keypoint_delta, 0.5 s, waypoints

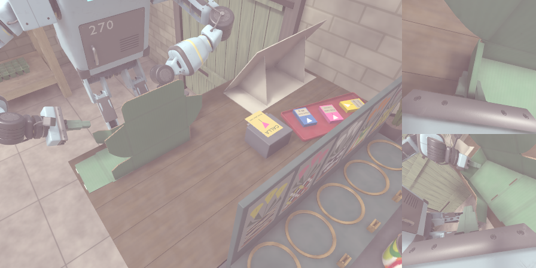R -381 617 626, 69 47 55, 32 48 -82, 0. L -80 716 708, 28 89 -37, -79 0 -61, 9. Base. Camera 736, 0 73 69, 100 0 0

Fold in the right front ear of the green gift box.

R528537545480544480468548480 L501505501508498503493498492 B500500500
